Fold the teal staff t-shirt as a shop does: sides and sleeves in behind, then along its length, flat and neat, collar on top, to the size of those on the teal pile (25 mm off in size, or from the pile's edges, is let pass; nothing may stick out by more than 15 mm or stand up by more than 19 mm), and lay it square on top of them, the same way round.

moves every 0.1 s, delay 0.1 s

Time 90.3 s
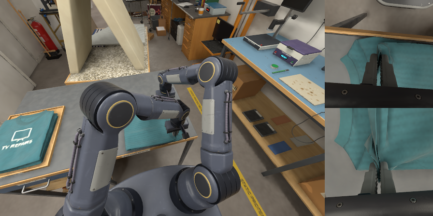C552 R506663382500600500404500474005e543560329 L519664327500600500403500474005e472553291 E485552

R505506500 L505506500
R504506500 L504505500
R504505500 L503505500
R503505500 L502505500
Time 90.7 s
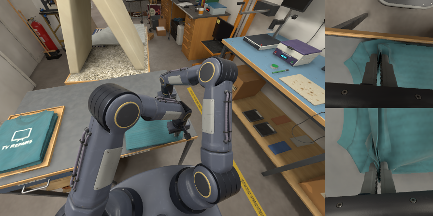C552 R508666382500600500404500473005e544561329 L521666328500600500403500474005e475556292 E485552

R502504500 L502505500
R502505500 L503505500
R503505500 L503505500
R502505500 L502505499
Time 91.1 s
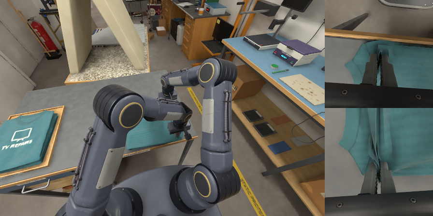C552 R509669382500600500404500474005e544562330 L522669328500600500404500474006e476557293 E485552

R501504499 L500504499
R500504499 L499504499
R499504499 L499504499
R499503499
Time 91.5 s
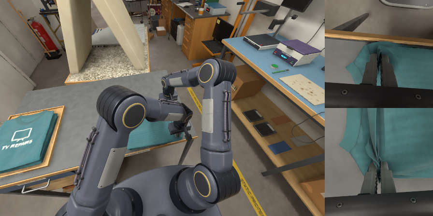C552 R510671383500600500404500473005e544563331 L523671329500600500404500474006e477559294 E485552

hold
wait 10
R500500499 L499501498
R501500499500500500510 L500501499500500500510
R502500500 L502501499
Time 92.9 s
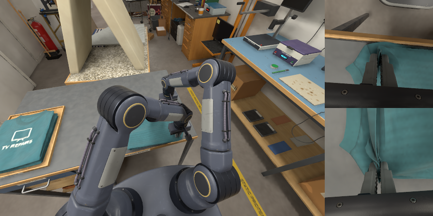C552 R510671383500600500404500473005e544563331 L523671329500600501404500474006e477559294 E485552

R503500500500500500516 L503501499500500500516
R504500500 L502501499
R503500499500500500509 L502500499499500500506
R502500499 L503500500
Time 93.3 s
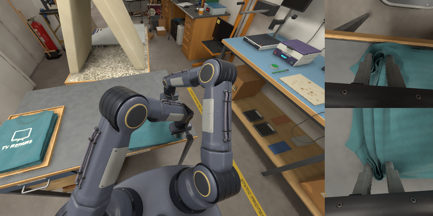C552 R512671383499600500404499473026e545563331 L525671329500600500404500474027e478559294 E485552

R502500500500500499506 L503501500500500500506
R503500500 L503500499
R502500499500500500506 L502500499500500500506
R503500500500500501500 L502501500500500501500
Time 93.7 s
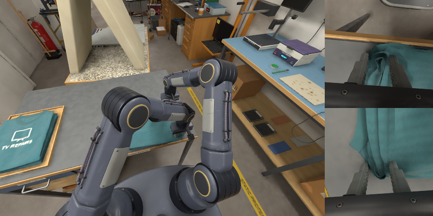C552 R513671384500600500404500473038e546564331 L526671329500600500404500474039e479560294 E485552

R502500500500500502505 L502501500500500502505
R503500500500500502500 L503501500499500502500
R502501499499500503505 L502501500499500503505
R502501500499500504500 L502501500499500504500
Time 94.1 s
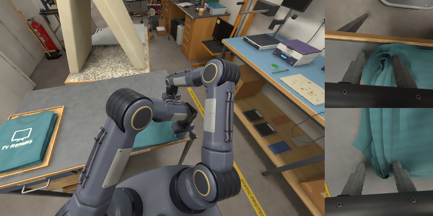C552 R515671384497600499404497473049e548564331 L527671330497600499404497474049e481562294 E485552

R502501500499500505500 L502502499499500505500
R501501499499500505500 L501502499499500506500
R500501499499500505500 L500501499499500505500
R499501499499500505500 L500502499499500504500
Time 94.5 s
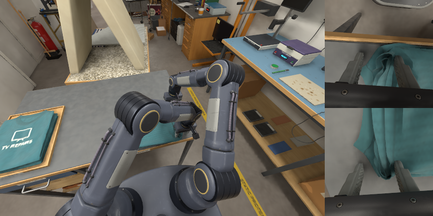C552 R515672384489599497404489473049e552565332 L528672330489599497404489474050e485564294 E485552

R500501499499500504500 L500502499499500503500
L499501499499500502500
R499501499
hold
